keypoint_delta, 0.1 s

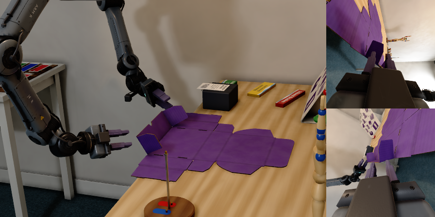R -155 658 1519, 81 19 55, 20 79 -57, 30. L -21 650 1816, 57 17 -81, -20 -92 -33, 30. Base. Camera 730, -2 35 94, 100 5 0

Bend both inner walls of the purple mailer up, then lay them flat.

R489537487487433505506436521 L490533513520450521520455501 B500500500
